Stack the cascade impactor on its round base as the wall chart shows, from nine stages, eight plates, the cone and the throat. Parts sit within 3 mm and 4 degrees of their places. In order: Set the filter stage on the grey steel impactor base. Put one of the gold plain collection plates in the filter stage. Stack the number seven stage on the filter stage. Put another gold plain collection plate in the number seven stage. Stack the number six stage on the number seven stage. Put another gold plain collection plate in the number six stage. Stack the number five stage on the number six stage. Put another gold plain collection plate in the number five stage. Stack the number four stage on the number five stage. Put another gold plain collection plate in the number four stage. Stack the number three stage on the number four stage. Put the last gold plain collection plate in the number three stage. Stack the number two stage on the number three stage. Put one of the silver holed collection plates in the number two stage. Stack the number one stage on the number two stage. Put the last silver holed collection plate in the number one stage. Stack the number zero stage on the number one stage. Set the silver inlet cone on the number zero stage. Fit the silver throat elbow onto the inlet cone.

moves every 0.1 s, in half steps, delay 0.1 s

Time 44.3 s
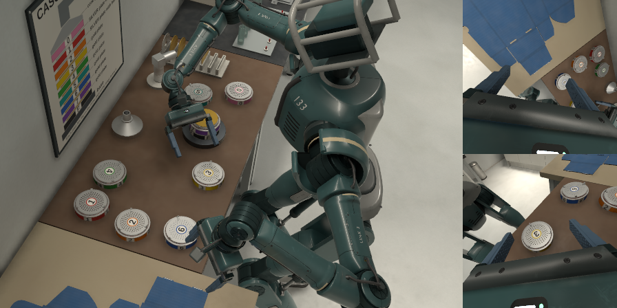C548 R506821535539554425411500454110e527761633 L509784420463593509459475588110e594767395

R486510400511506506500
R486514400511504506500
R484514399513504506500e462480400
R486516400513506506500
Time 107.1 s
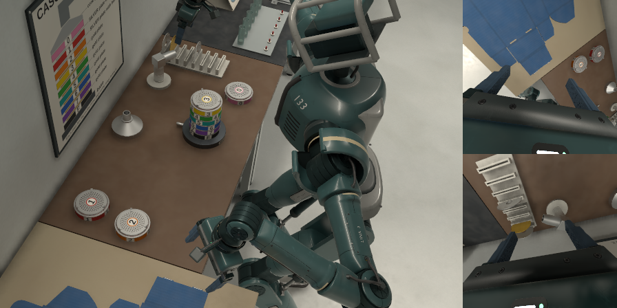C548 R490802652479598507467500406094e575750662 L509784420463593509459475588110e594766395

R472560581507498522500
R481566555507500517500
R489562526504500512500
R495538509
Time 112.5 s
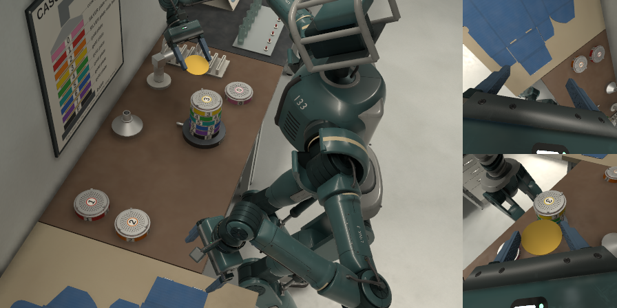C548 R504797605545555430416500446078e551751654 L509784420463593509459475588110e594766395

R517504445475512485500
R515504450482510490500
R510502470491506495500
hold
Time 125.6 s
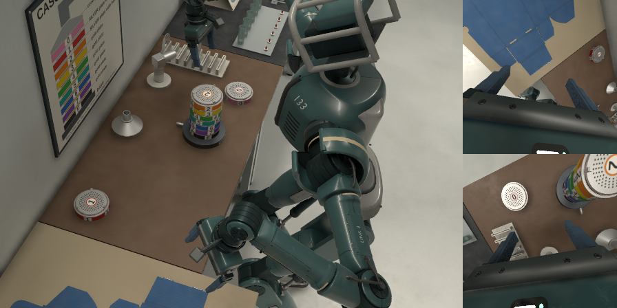C548 R509800622518598491457500410094e567743659 L509784420463593509459475588110e594766395

R492528580514494532500
R492530580514494532500
R490532577514492532500
R491534575514492532500
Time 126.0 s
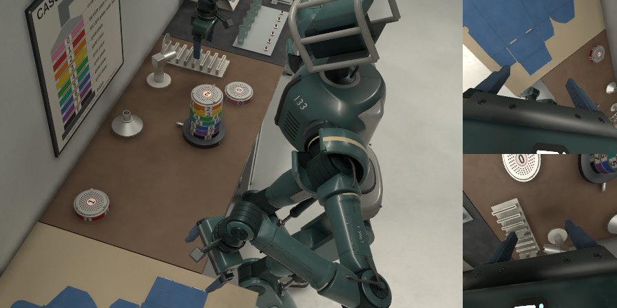C548 R508806639494600502462499408094e581753663 L509784420463593509459475588110e594766395

R493536576514494532500
R494538574512494532500
R492536565508494526500
R494532553505496516500
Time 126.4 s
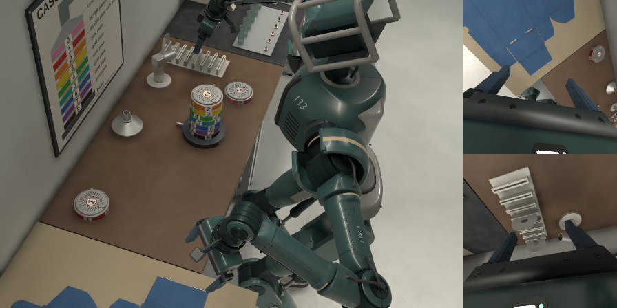C548 R506814656471595510467500406094e596764663 L509784420463593509459475588110e594766395

R496518530503500510500
R499506510
R500500500500500500500
hold
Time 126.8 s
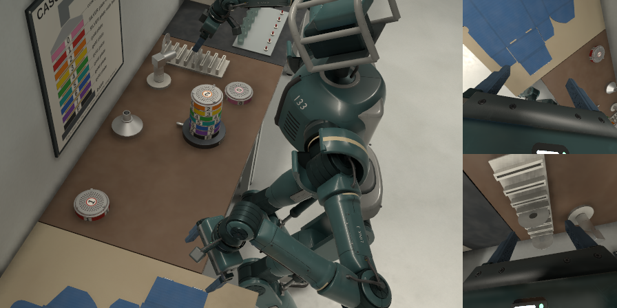C548 R505819663463592512468500405094e601767662 L509784420463593509459475588110e594766395

hold
R500522513e499486502
R498544523e495482502
R498564518e490484503
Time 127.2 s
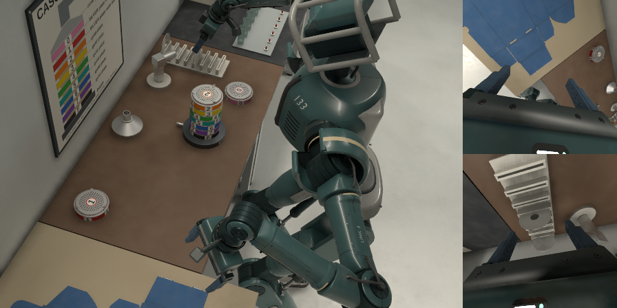C548 R505822665463592512468500405094e600765663 L509784420463593509459475588110e594766395

R499570508500500500496e486486504
R501556503e484488503
R500530500e491494501
R500510500e497496501
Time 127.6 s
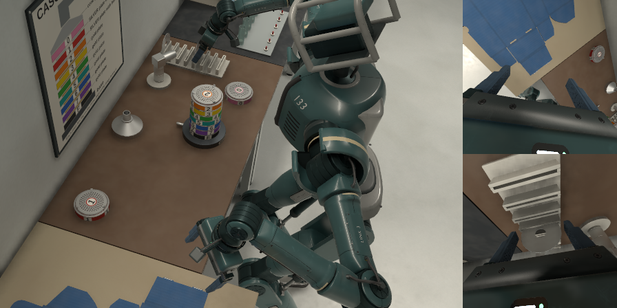C548 R505834667463592512468500405090e597762663 L509784420463593509459475588110e594766395

R500502500
hold
R500500500500500500482
hold
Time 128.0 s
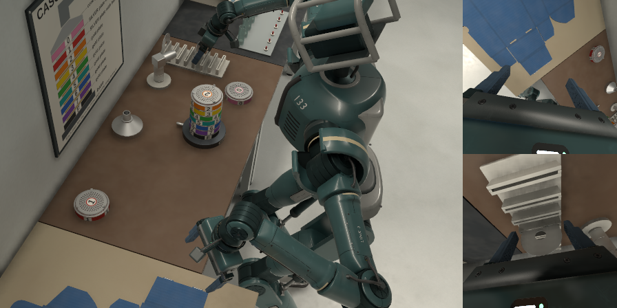C548 R505835667463592512468500405090e597762663 L509784420463593509459475588110e594766395

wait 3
R500500500500500500493
hold
hold
R500488500
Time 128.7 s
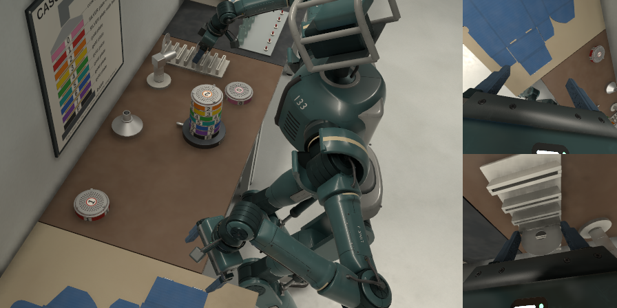C548 R505835667463592512468500405078e597762663 L509784420463593509459475588110e594766395

R500472500
R500452500
R499438497499502497500
R501430485497506490500
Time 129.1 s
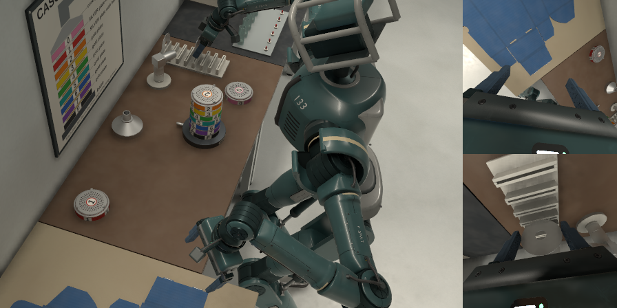C548 R505828667463592512468500405078e599762663 L509784420463593509459475588110e594766395

R503428473495510479500
R504438463491512471500
R505452461488516468500
R506462458485518469500
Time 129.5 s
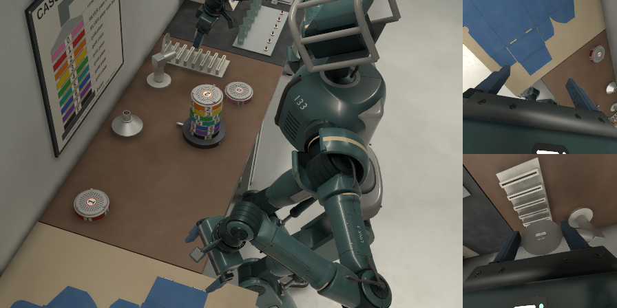C548 R506813661479597509461500408078e593760664 L509784420463593509459475588110e594766395

R506464453485516469500
R504468451483516469500
R504470451483516471500
R505474449483516471500
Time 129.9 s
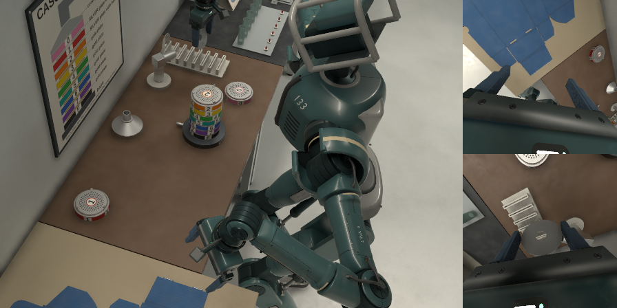C548 R507806650502600498449500414078e581755664 L509784420463593509459475588110e594766395

R505476449483516471500e451478489
R506476447480516472500e455478489
R506476447479516474500
R506480445479516474500
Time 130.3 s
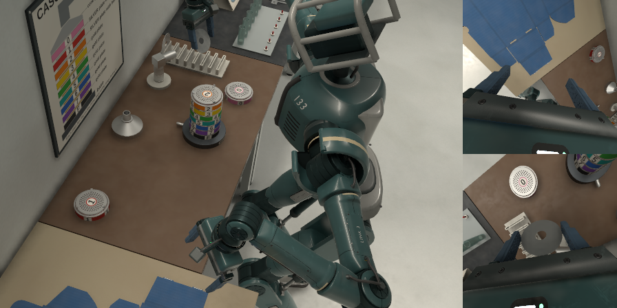C548 R508800639522596483439500421078e571751662 L509784420463593509459475588110e594766395

R504482444478518473500
R504484444478518473500
R504484444477516475500
R504486444476516477500
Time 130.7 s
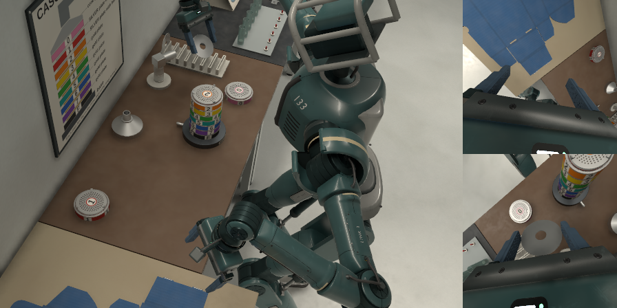C548 R509796627536586464430500429078e563749659 L509784420463593509459475588110e594766395

R504488444474516478500
R504490444474516478500
R504490444474516478500e489506496
R504492444473518480500e494502498
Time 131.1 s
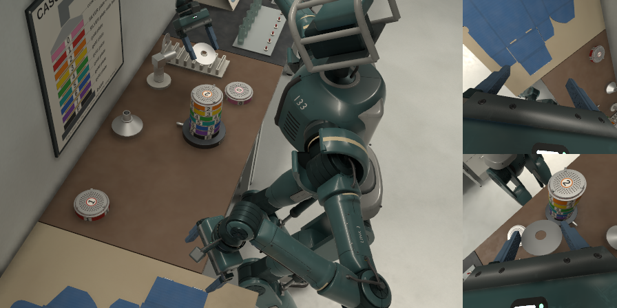C548 R510794615544571445422500438078e559750658 L509784420463593509459475588110e594766395

R504494444471518479500
R504496444470516481500
R504498444472516482500
R504502446477514486500
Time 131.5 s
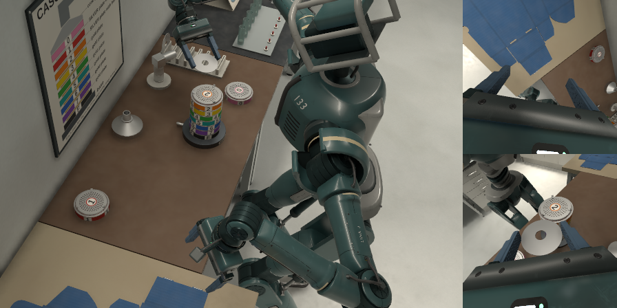C548 R510793603545550426415500448078e558752658 L509784420463593509459475588110e594766395

R504504453482510490500
R502504469
R501502490496502499500
hold
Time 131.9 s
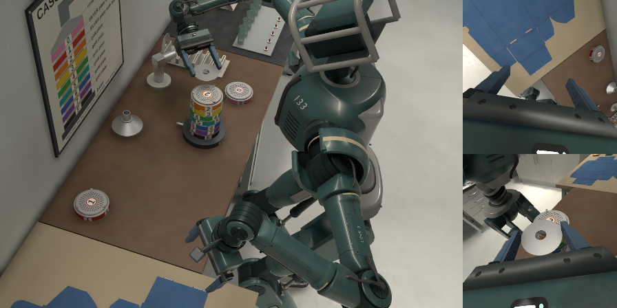C548 R511793594543539419412500453078e558755658 L509784420463593509459475588110e594766395

hold
R503502467
R506504434
R508506429
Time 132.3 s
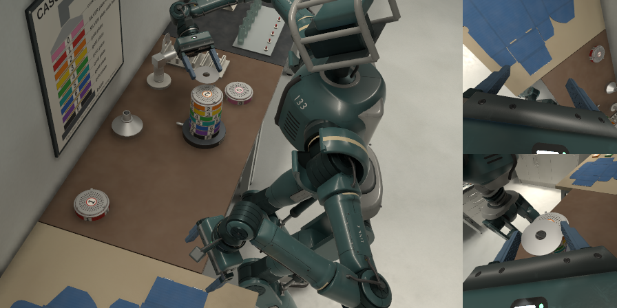C548 R512794590543539418412500453078e558755657 L509784420463593509459475588110e594766395

R505510442502500501500e484498492
R504516463e487496494
R503518480e489498494
R501518492
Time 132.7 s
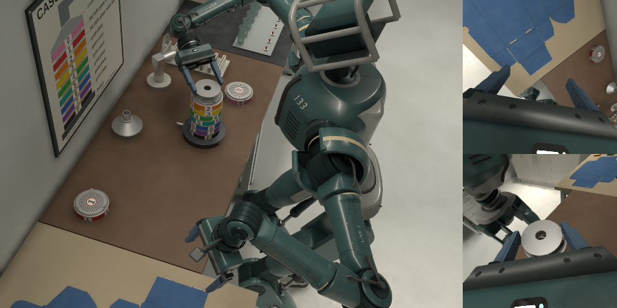C548 R513796579543540419412500453078e554755656 L509784420463593509459475588110e594766395

R499516497
R500512500
R500510500
hold
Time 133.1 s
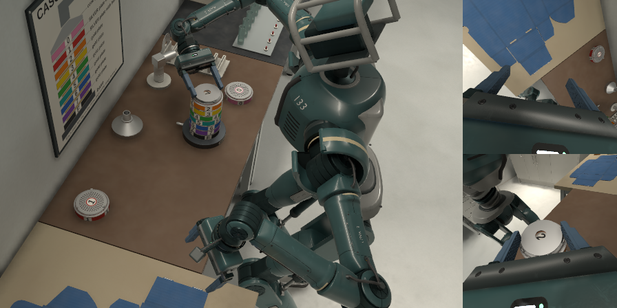C548 R512799578543540419412500453078e553756655 L509784420463593509459475588110e594766395

hold
hold
R499500502500500500516
hold
R500500500
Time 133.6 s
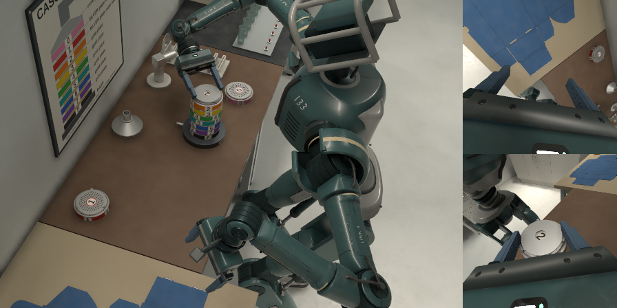C548 R512800578543540419412500453079e553756655 L509784420463593509459475588110e594766395

hold
hold
hold
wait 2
R500484500
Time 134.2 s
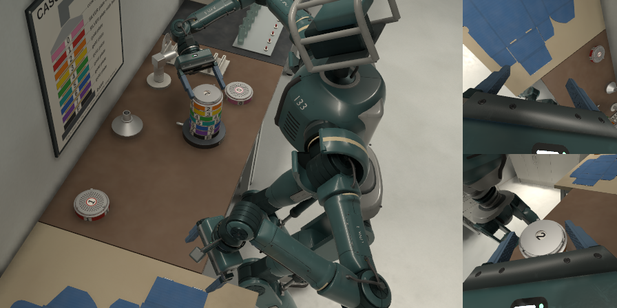C548 R512800578543540419412500453094e553756655 L509784420463593509459475588110e594766395

R495470496500502500516
R473462474502506501500
R448462448504510501500
R431464430506520502500
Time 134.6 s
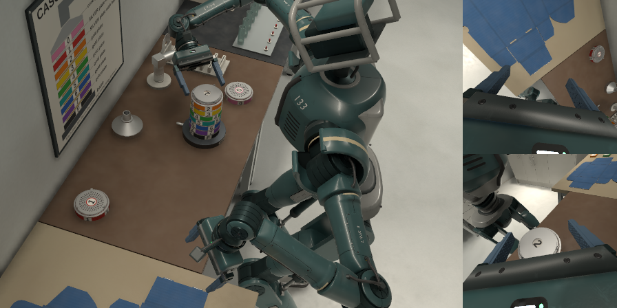C548 R510795576541540418411500455106e552755655 L509784420463593509459475588110e594766395

R425466423508530503500e459472471
R421470422509534503500
R418476419509536503500
R417484416509536503500
